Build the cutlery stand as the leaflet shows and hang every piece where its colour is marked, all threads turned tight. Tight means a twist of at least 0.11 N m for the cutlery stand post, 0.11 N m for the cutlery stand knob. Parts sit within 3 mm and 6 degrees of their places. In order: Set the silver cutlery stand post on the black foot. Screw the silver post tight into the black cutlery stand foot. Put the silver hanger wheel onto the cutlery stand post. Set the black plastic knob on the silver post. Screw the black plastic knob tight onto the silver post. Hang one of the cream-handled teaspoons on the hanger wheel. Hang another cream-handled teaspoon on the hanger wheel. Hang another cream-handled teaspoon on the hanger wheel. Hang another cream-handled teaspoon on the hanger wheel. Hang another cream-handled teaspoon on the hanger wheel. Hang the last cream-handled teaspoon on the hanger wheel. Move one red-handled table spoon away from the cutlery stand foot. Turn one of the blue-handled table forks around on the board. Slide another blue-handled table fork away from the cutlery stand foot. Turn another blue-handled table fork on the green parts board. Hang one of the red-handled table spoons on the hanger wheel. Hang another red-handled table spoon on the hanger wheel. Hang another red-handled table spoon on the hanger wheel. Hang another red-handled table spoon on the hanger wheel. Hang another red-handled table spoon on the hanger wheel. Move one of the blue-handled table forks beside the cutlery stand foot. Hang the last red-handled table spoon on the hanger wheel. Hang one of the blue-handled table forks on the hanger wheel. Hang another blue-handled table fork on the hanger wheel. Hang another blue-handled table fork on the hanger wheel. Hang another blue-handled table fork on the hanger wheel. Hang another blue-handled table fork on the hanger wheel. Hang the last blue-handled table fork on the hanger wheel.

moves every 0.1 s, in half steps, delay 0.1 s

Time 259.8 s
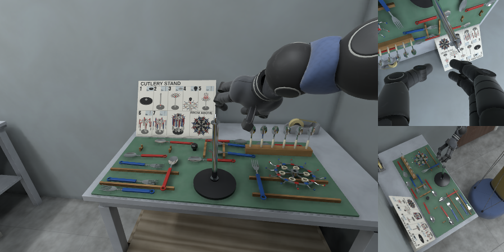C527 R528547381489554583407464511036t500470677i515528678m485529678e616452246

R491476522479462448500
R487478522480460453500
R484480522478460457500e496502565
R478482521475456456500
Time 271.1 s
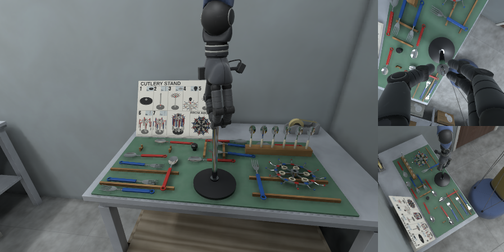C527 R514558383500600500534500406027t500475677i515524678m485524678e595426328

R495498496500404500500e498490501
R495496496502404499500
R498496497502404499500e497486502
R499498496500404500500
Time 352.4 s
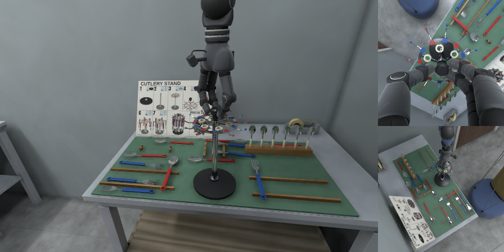C527 R515550381500600500449500586027t500474677i515525678m485522678e598430323

R497496500500402500500e502494496
R496498498500402500500m500504500
R497496500500402500500e497488502
R497496500500404500500
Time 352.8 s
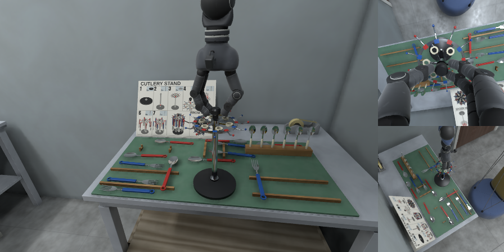C527 R515550382500600500405500530027t500474677i515525678m485523678e597429324

R496498501500404500500
R495500496500404500500e499498498
R496496498500404500500
R496496498500404500500
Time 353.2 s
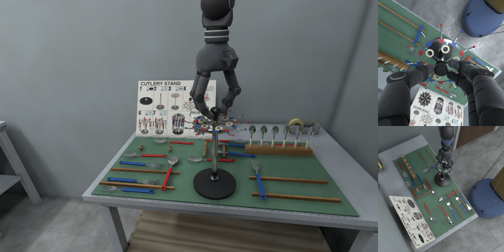C527 R514550382500600500409500459029t500474677i515525678m485525678e596426325

R496496498500404500500e497490502
R496498498500404500500
R496496498500404500500
R495498496500404500500e500494497
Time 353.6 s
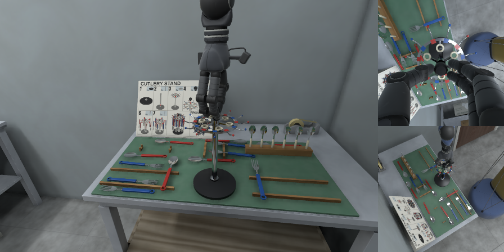C527 R514550382500600500460500409029t500474677i515525678m485525678e596424326

R495496496502406499500
R496496495500404500500
R498496497500404500500e498490501
R498498497500404500500
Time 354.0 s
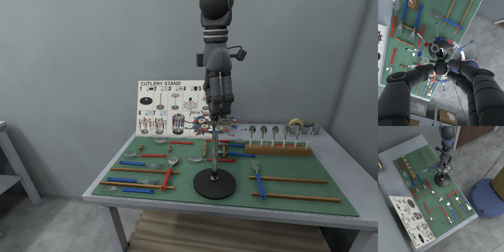C527 R514550381500600500530500405029t500473677i515525678m485525678e595422326

R496496498500404500500
R498498497500404500500e497494500
R499496498500402500500
R498496497500404500500
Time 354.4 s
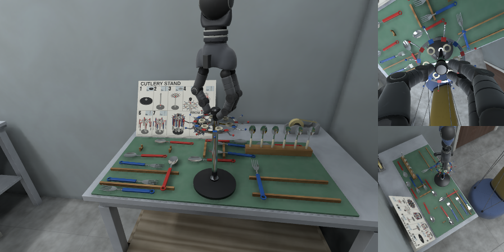C527 R514550382500600500586500449029t500474677i515525678m485525678e594420327

R499498496500404500500e501494494
R499498496500406500500
R498496497500404500500e499490498
R499496498500408500500
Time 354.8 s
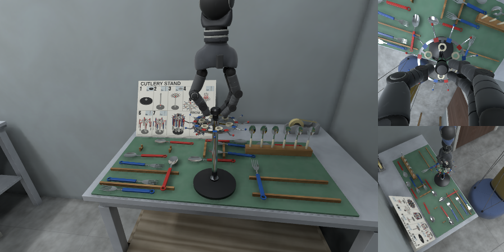C527 R514550381500600500598500519029t500474677i515525678m485525678e594418327

R499496498500422500500
R499498498500440500500t500505500i500495500m500494500
R499498498500468500500
Rt500505500i500495500m500494500
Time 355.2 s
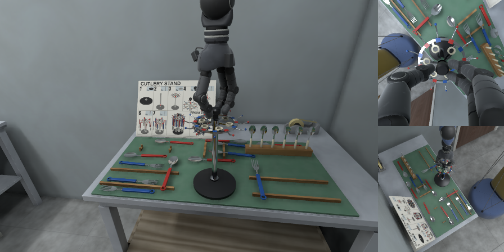C527 R514550381500600500575500566025t500476677i515523678m485523678e594416327

R498496497t500500499i500500499m500494500
Rm500494500
Rt500504499i500496499m500498499
Rt500509498i500493499m500496498
Rt500511497i500491498m500495497
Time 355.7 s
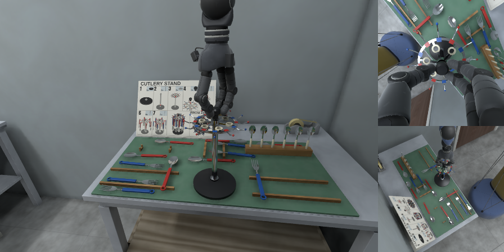C527 R514550381500600500574500567021t500477676i515523678m485518679e594416327

Rt500509497m500494497
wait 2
R497496500500526500500e498500501
R496496498500554500500
R496498498502576499500t500509497i500491497
